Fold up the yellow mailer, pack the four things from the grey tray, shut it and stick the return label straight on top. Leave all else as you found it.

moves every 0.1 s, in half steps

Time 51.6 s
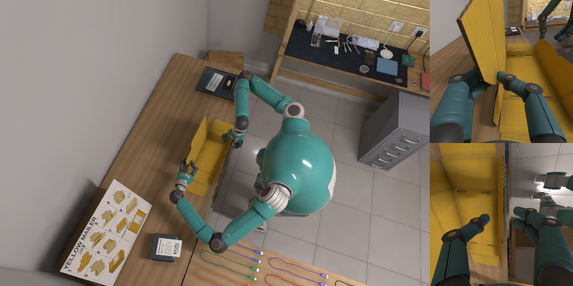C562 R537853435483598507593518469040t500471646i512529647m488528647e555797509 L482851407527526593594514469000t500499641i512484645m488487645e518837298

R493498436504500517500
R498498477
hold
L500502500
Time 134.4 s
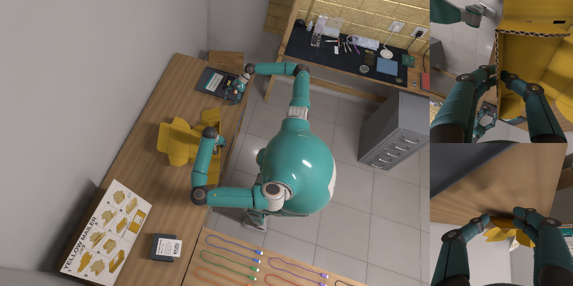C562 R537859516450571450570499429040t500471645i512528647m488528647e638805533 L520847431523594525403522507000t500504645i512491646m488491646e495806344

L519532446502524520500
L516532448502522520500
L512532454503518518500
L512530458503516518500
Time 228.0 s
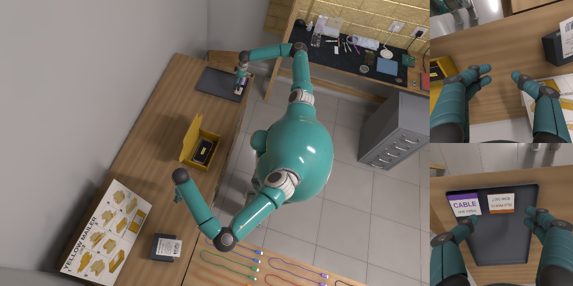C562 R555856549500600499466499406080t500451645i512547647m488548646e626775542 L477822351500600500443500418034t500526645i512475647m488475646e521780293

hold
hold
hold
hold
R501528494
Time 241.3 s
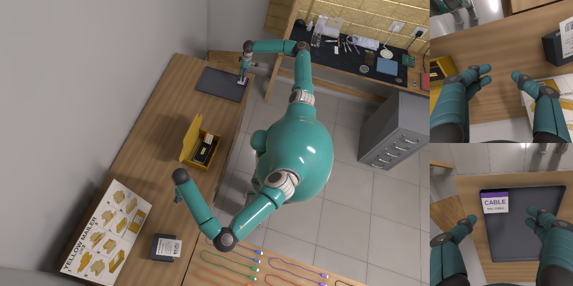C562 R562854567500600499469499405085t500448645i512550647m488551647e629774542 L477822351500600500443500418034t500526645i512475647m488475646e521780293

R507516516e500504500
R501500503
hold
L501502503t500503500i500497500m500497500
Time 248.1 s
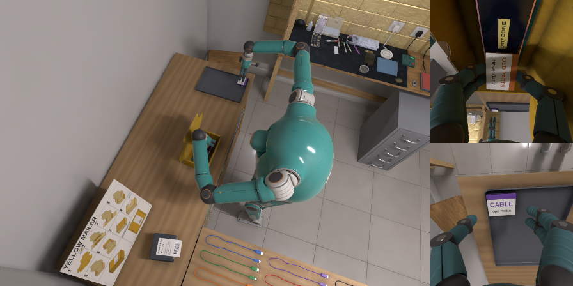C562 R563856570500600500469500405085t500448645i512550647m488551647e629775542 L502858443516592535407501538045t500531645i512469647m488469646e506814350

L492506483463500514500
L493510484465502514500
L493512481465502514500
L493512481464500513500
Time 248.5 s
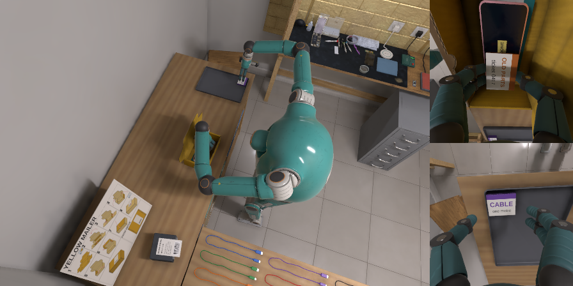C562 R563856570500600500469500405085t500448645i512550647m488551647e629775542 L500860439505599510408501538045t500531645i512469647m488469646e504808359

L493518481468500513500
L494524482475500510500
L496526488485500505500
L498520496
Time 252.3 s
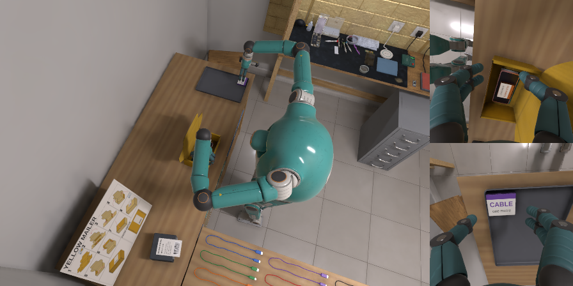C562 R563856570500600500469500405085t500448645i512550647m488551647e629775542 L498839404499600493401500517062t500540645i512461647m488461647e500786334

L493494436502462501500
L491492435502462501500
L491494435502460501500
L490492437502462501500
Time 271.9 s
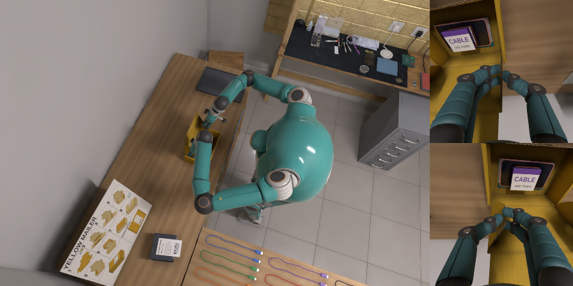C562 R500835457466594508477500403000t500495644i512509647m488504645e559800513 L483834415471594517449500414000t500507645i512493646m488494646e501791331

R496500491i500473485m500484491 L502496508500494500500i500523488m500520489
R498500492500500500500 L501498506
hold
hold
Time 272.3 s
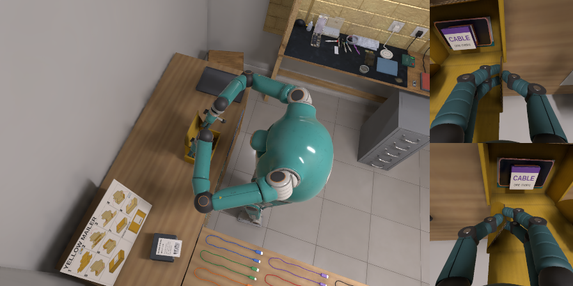C562 R499835457467594509473499404000t500495644i512510647m488504645e558800512 L483834416470594516453500412000t500507645i512493646m488495645e501792333

R504502517502478501500t500522487i500479489m500488494 L505498503500516500500t500477486i500518491m500515492
R509504534502458501500t500508496i500492497m500496498 L507498500500530500500t500492496i500507497m500505497
R514504542503452499500t500499500i500501500m500501500 L509498494500538500500t500501500i500499500m500499500
R516504538503454499500t500498500i500502500m500502500 L506498487500542500500t500502500i500498500m500498500
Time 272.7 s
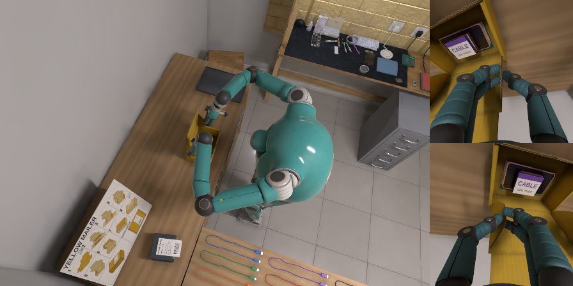C562 R501836463466594500500500400000t500494645i512510647m488506646e564800519 L485834415474594522435500424000t500510645i512491647m488493646e502791329

R518504532502454501500t500497500i500504500m500502499 L503500476500542500500t500503500i500497500m500497500
R520502529502454501500t500496500i500505500m500503499 L503500469500544500500t500503500i500496500m500496500
R525500528502456501500t500485500i500513500m500513500 L504500463500544500500t500512499i500488500m500488500
R529500530499458502500t500480500i500512500m500517501 L503502457502544501500t500515499i500487500m500486500
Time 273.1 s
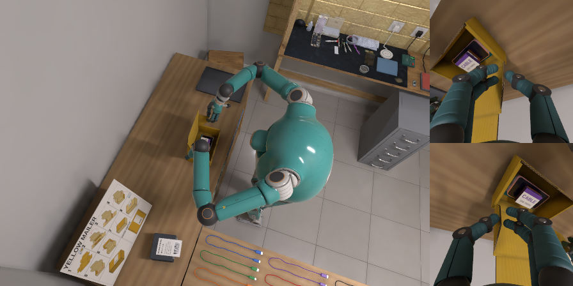C562 R506836469467594489533500406015t500484645i512518647m488514645e574798528 L485834409482594529414500449016t500518645i512484646m488486646e505790319

R527500533496458507500t500486500m500513501 L499502457509542501500t500511500m500488501
R519500538490460513500t500494501i500503500m500507501 L490502459518540502500
R510500541481462519500 L482502461528536504500
R503502544475462525500 L476504464536534503500i500499500
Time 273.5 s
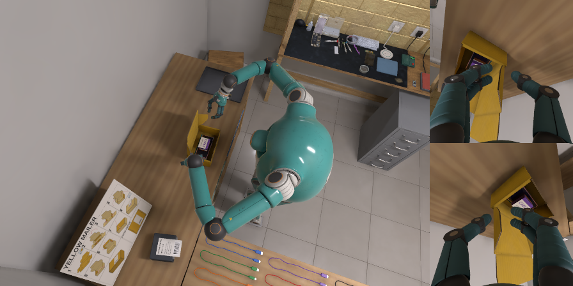C562 R510836476464588469559496419032t500474646i512524647m488524646e589798535 L483834400491587548403504475032t500526645i512477646m488477647e513790305

R491502544473464528500t500501500 L466504472540534504500
R482500541473464528500 L458502483542534505500
R472502534473464528500 L455504496541534507500
R464502527472464530500 L456504506541534507500
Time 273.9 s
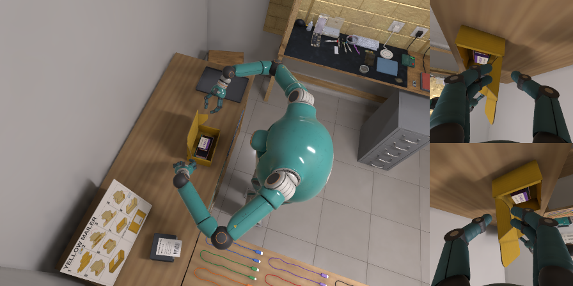C562 R505836483459570441579495439032t500475646i512524647m488524647e601804537 L475834398504569572400505501032t500526645i512476647m488477647e519797298

R462504523472464530500 L458504511542534505500
R462502519473464528500 L460504511542532505500
R468502513476470523500 L470504510530524505500
R476502508484478518500 L482502506518516504500
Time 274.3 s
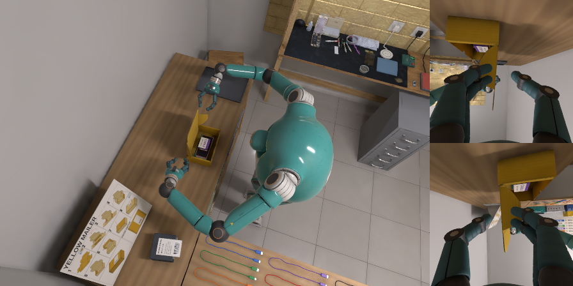C562 R498836486465549421592501460032t500475646i512524647m488524647e594815531 L467834401519549585402499522032t500526645i512476647m488477647e518810306

R490502505492488509500 L493498503510508504500
R496500502
L500500500
hold
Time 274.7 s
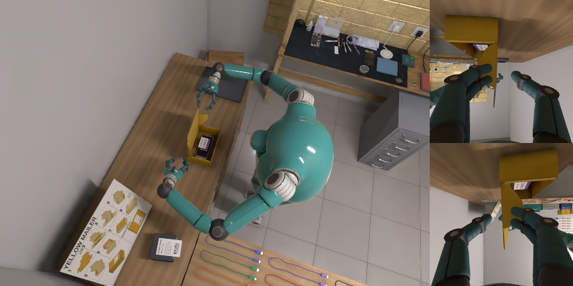C562 R497836487466547418593502463032t500475646i512524647m488524647e591816529 L467834401520546586403497524032t500526645i512476647m488477647e517811308

R498502496 L502500504
R488498481502492501500 L514498518500494500500
R479494461501486503500e458492483 L527498536500490500500e508500486
R479496451500490500500e463494484 L530498542500490500500e506498490
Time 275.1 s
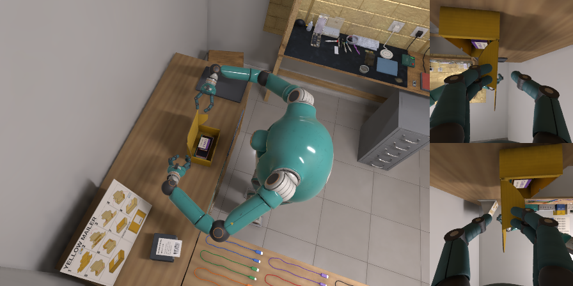C562 R495835483470547417595503468032t500475646i512524647m488524647e587816528 L470834405517547587402497520032t500526645i512476647m488477647e518812307

R483498452500496500500 L529498544500492500500
R486502451 L523500547
R487500452 L516498550
R489500453 L513498551m500499500
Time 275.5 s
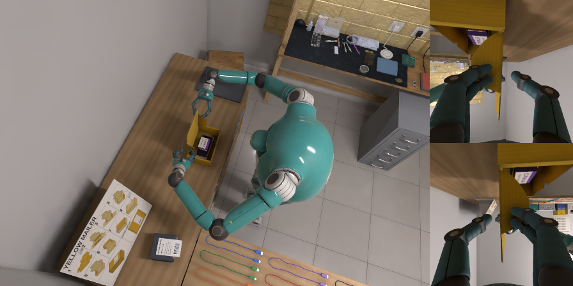C562 R492835473472547416595503470031t500475646i512524647m488523646e582817524 L475834415514547587401498517032t500526645i512476647m488478646e517812309

R494500456 L515498552
R498500466m500502501 L519498549m500496501
R499500478 L520500540e490498515
L515500526m500496501
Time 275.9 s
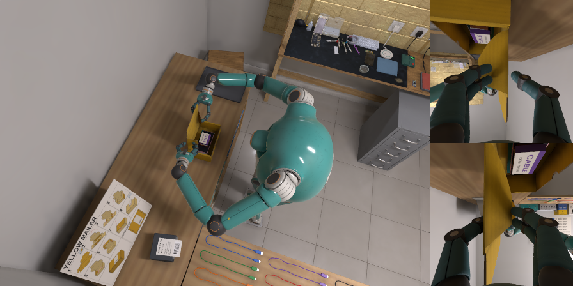C562 R491835465472547416595503470033t500475646i512524647m488525647e581818523 L479834425514547587402498517032t500526645i512476647m488477646e515813314

Rm500499500 L506500513
L501500506m500497501
hold
hold
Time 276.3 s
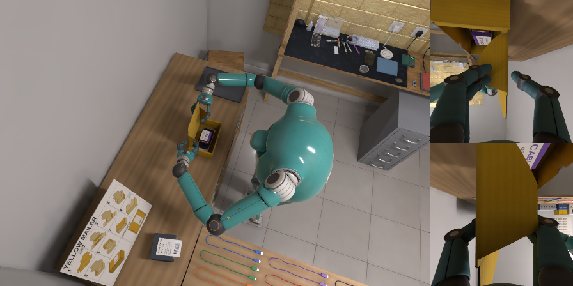C562 R491835465472547416595503470032t500475646i512524647m488524647e581818523 L479834426514547587401498517033t500526645i512476647m488475647e515813314

L497502517
L495502535m500499501
L496502545499500497500
L497500543m500501500
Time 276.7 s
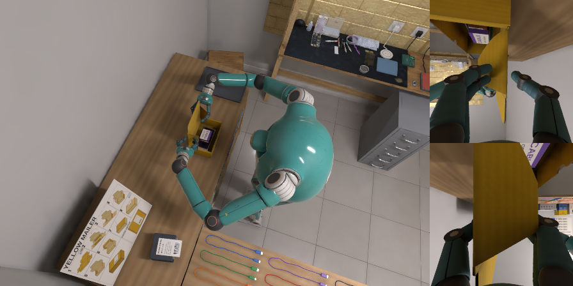C562 R491835465472547416595503470033t500474646i512524647m488524647e581818523 L478834433515547587402499517033t500526645i512476647m488474647e513814319

Ri500499499 L504500538
L512500533m500501500
L513500525m500501500
Rt500502499 L508500517
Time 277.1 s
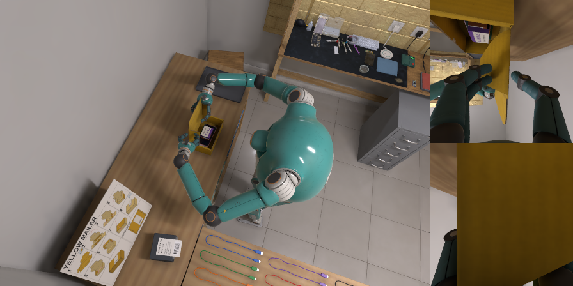C562 R491835465472547416595503470032t500474646i512523646m488524647e581818523 L480834439515547587402499517032t500526645i512476647m488476647e511814324

Ri500501500 L504500509
L502500504
hold
hold
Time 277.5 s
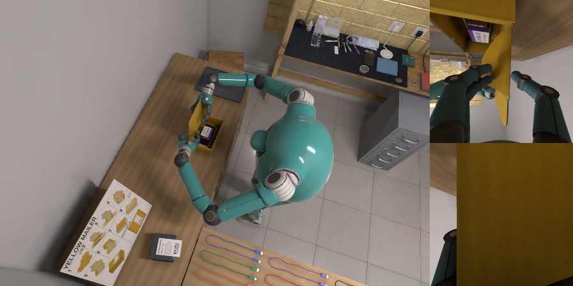C562 R491835465472547417595503470032t500475645i512524646m488524647e581818523 L481834439515547587402499517032t500526645i512476647m488477647e511814325

hold
hold
L500500514500504500500
L501500529500506500500
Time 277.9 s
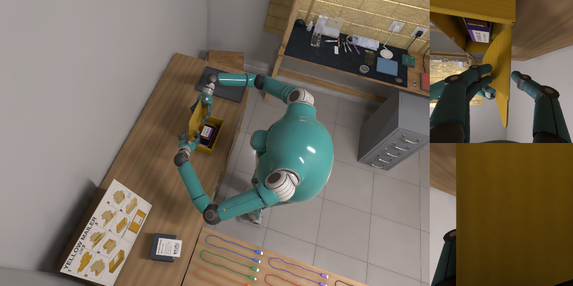C562 R491835465472547417595503470032t500475645i512524646m488524647e581818523 L481834441516547587402499519032t500526645i512476647m488477647e511815326

Rt500502500 L501500536500508500500m500498500
L500500533500508500500
L500500523500506500500
L500500514
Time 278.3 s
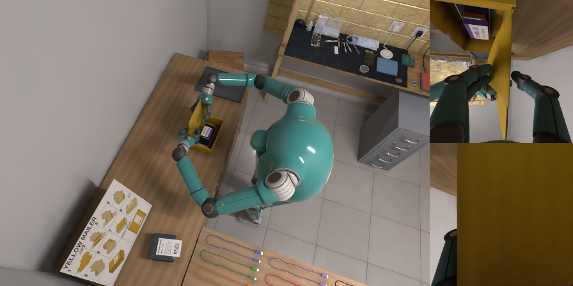C562 R491835465472547417595503470032t500475646i512524646m488524647e581818523 L481834447521546586403499524033t500526645i512476647m488474647e509815333

Lm500501500e495492504
L499500502499500502500m500502500
hold
L499500502500500500500m500503500
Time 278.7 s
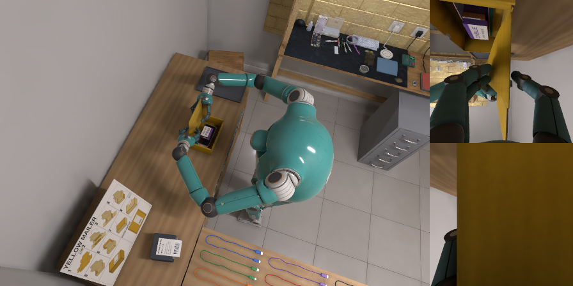C562 R491835465472547417595503470032t500475646i512524646m488524647e581818523 L481834447521547586403498524034t500526645i512476647m488474647e508814334

Lt500496500i500504500m500501500
L499500502t500495500i500505500
L496500502
Lt500495500i500505500
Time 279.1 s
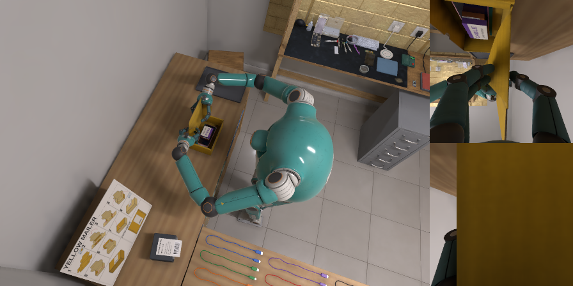C562 R491835465472547417595503470032t500475646i512524646m488524647e581818523 L481834448521547586403499524027t500521645i512481647m488474647e508814334

L496500502t500495500i500505500m500501500
L496500502i500501500
L495500504t500495500i500499500
Lt500496500
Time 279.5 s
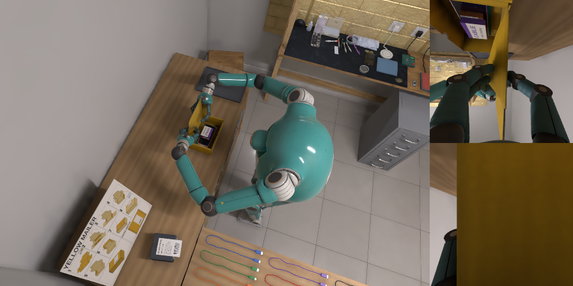C562 R491835465472547417595503470032t500475646i512524646m488524647e581818523 L480834448521547586403499524021t500515645i512480647m488474647e508814335

Lt500496500
Lt500496500
Lt500496500
Lt500498500
Lt500490495i500511496m500511497
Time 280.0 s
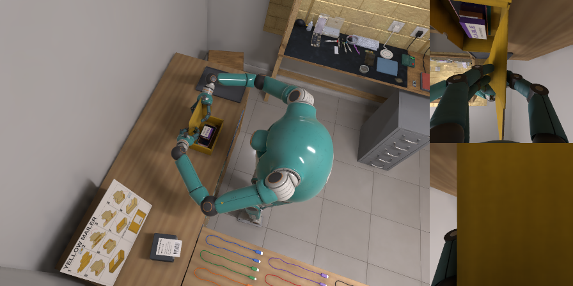C562 R491835465472547417595503470032t500475646i512524646m488524647e581818523 L480834448521547586403499524018t500512646i512480647m488473647e508814335

Lt500479488i500520492m500520493
Lt500471481i500526488m500526490
Rt500501500 Lt500480488i500519492m500517494
Rt500499500 Lt500485492i500516494m500511496
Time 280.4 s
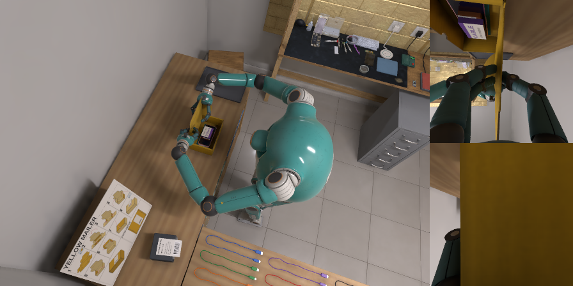C562 R491835465472547417595503470031t500476645i512524646m488524647e581818523 L480834448521547586403499524002t500504642i512486645m488484644e508814335

Lt500486493i500515495m500510497
hold
L499500502t500485492m500511496
hold
R504490517498502499500 Lt500484492i500516494m500512496
R510470544498504499500
R518456565500504500500e525470532
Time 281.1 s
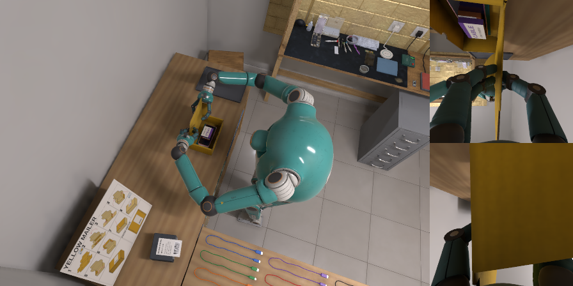C562 R492832469471547417595503468032t500475645i512524646m488524647e583817525 L480834448521547586403499524003t500505643i512486646m488484645e508814335

R521454572500504500500e528466534
R523456573500504500500
R524458574500506500500
R522470578498506499500 Li500516493m500513495
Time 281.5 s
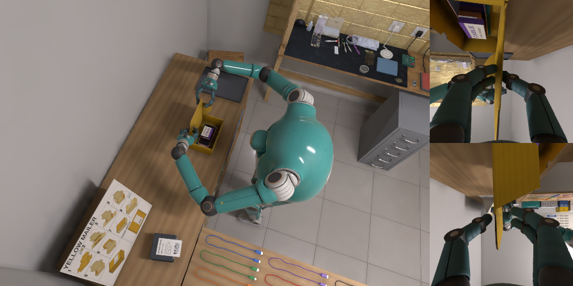C562 R496823485467547418593503464032t500475645i512524646m488524647e589810531 L480834448521547586403499524003t500504643i512486646m488484645e508814335

R519492580498504499500
R512522576500504500500
R506546565500506500500e512504503
R504558543
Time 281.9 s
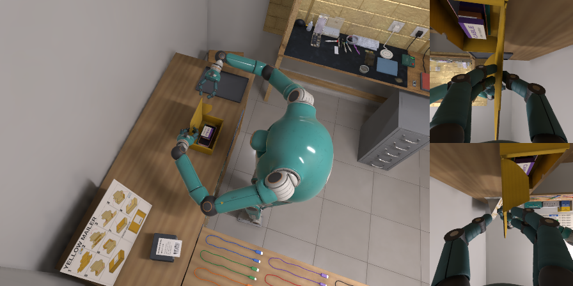C562 R499826501465547419592502461032t500475645i512524646m488524647e593809533 L480834448521547586403499524003t500504643i512486646m488484645e508814335

R500558514501504498500
R498546496
R498522496500502500500
hold
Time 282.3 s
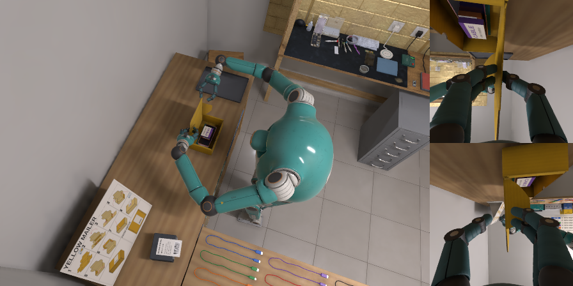C562 R499835503463547420591502459032t500475645i512524646m488524647e593813532 L480834448521547586403499524003t500505643i512486646m488484645e508814335

R500500500
Lt500485492m500514494
R497500489
R493500470500502500500
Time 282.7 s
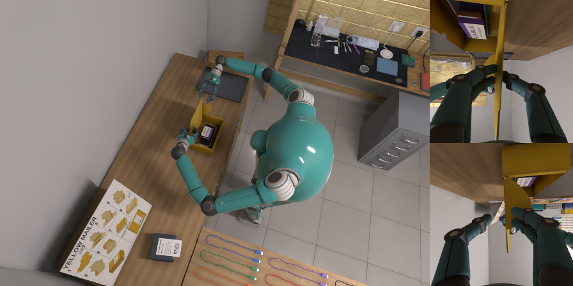C562 R499835501463547420591502459032t500475645i512524646m488524647e593813532 L480834448521547586403499524002t500505643i512487646m488484645e508814335

R489500453
R490500449502502501500
R490500451e501506498
R492500453499502502500e499504497
